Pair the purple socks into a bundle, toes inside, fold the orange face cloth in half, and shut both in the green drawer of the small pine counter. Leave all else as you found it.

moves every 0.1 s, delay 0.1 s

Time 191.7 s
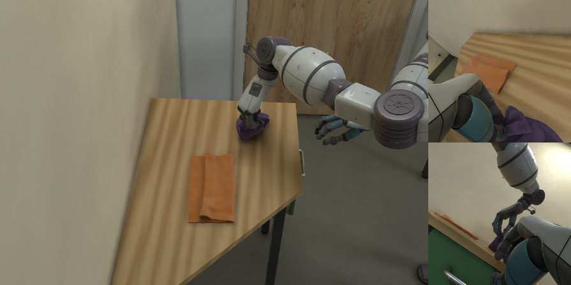C545 R598803567423563492438422492025t522537652i530581654m506583654e722768662 L535783562514597522553474581002t520457654i525433655m506436654e617713487

R489463527502486487500t500496501 L496510472510500493500t505466487
R477472526504484488500i500501500 L496514475509500494500
R468480525504484489500 L497517477508500495500
R468485521503487492500 L497514482506500496500
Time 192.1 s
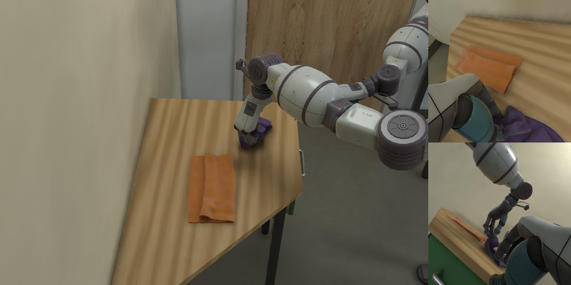C545 R594790577438576481428435475029t522533653i530583655m506584655e718742680 L534788551523591535550459576002t520457654i525433655m506436654e616717472

R473489516502490494500 L499511486505500497500
R476491513502491495500 L499508489505500497500
R478492513502492495500 L499507489504500498500
R481493511502493495500 L499505493
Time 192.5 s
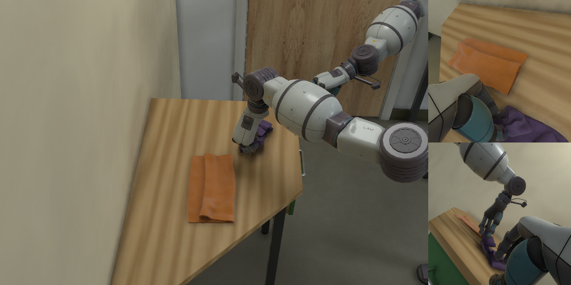C545 R583786583448582476428442462030t522533653i530583655m506584655e710728684 L534792546527587541548451573002t520457654i525433655m506436654e617721466

R484495509502494496500
R486495508502495497500
R487496508501495497500
R487495508501495497500
